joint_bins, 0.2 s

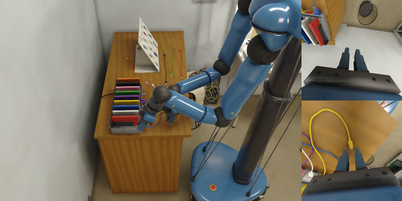R joints -36 9 77 1 -82 -13, 419 35 792, 4 5 -100, -75 66 0, 21. L joints 13 8 117 3 -101 -5, 534 308 1025, 42 5 -91, -12 99 0, 18. Torso joints 762. Base. Camera 342 1067 1915, 13 -72 -68, -99 -17 -1

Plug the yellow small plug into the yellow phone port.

128 130 115 128 139 128 56 128 128 128 128 128 128 48 128 128 128 128
